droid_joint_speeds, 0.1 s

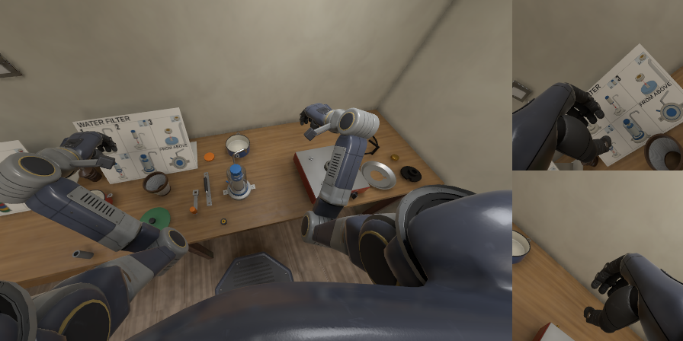R joints 9 23 16 111 18 -83 -30, 532 -298 291, 32 -4 -95, 94 16 31, 29, tips 15 25 125, 21 69 125, 4 69 125, -12 69 122, -28 71 109. L joints 4 29 29 117 12 -92 -33, 502 351 331, 33 10 -94, -94 1 -33, 27, tips 15 -25 124, 21 -68 125, 4 -68 126, -12 -68 122, -27 -71 109. Torso joints 676. Base. Camera 101 -14 744, 53 -11 -84, -21 -98 0

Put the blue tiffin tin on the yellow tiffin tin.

[-0.18, 0.00, -0.16, -0.53, 0.22, 0.37, -0.23, 0.70, 0.000, 0.000, 0.000, 0.000, 0.000, 0.000, 0.000, 0.000, 0.000, 0.000, 0.000, 0.000, 0.000, 0.000, 0.000, 0.00, 0.00, 0.00, 0.00, 0.00, 0.00, 0.00, 0.72, 0.000, 0.000, 0.000, 0.000, 0.000, 0.000, 0.000, 0.000, 0.000, 0.000, 0.000, 0.000, 0.000, 0.000, 0.000, 0.000, 0.000, 0.000, 0.00]
